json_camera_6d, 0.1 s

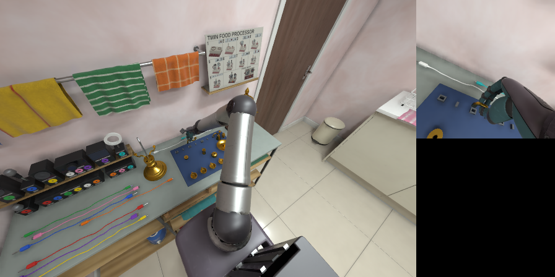R -132 5 994, -16 72 68, -42 -67 61, 4, tips 15 36 124, 24 55 126, 6 56 125, -10 42 56, -22 42 51. Base. Camera 1656, 0 -68 -74
{"arm": {"position": [-0.132, 0.005, 0.994], "rotation": [-0.895, 0.186, -0.406, -0.418, -0.669, 0.614], "gripper": 0.004, "thumb": [0.015, 0.036, 0.124], "index": [0.024, 0.055, 0.126], "middle": [0.006, 0.056, 0.125], "ring": [-0.010, 0.042, 0.056], "little": [-0.022, 0.042, 0.051]}, "base": [0.000, 0.000, 0.000]}

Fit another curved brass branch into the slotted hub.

{"arm": {"position": [-0.160, -0.012, 0.930], "rotation": [-0.941, 0.096, -0.324, -0.294, -0.703, 0.647], "gripper": 0.000, "thumb": [0.016, 0.045, 0.121], "index": [0.023, 0.051, 0.124], "middle": [0.006, 0.052, 0.124], "ring": [-0.010, 0.043, 0.056], "little": [-0.022, 0.042, 0.050]}, "base": [0.000, 0.000, 0.000]}
